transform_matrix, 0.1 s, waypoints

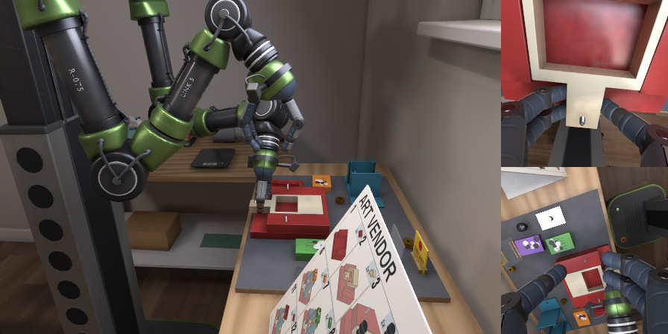R 430 -161 277, 0 0 -100, -98 21 0, 39, tips 0 -28 146, 12 27 147, -12 27 147. L 387 6 53, -12 1 -99, 0 -100 -2, 29, tips 0 23 144, 12 -23 146, -12 -24 146. Base. Camera 479 -817 506, -13 91 -39, 99 12 -5
right matrix: -0.211 -0.977 -0.001 0.430 -0.977 0.211 0.001 -0.161 0.000 0.001 -1.000 0.277; gripper: 0.039; thumb: 0.000 -0.028 0.146; index: 0.012 0.027 0.147; middle: -0.012 0.027 0.147
left matrix: 0.993 0.003 -0.120 0.387 0.005 -1.000 0.015 0.006 -0.120 -0.015 -0.993 0.053; gripper: 0.029; thumb: 0.000 0.023 0.144; index: 0.012 -0.023 0.146; middle: -0.012 -0.024 0.146
base: 0.000 0.000 0.000

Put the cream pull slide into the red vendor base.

right matrix: -0.216 -0.976 0.000 0.430 -0.976 0.216 0.001 -0.162 -0.001 0.000 -1.000 0.277; thumb: 0.000 -0.029 0.146; index: 0.012 0.028 0.147; middle: -0.012 0.028 0.147
left matrix: 0.993 0.003 -0.115 0.390 0.005 -1.000 0.014 0.007 -0.115 -0.014 -0.993 0.051; gripper: 0.014; thumb: 0.000 -0.008 0.130; index: 0.012 0.004 0.134; middle: -0.012 0.006 0.134
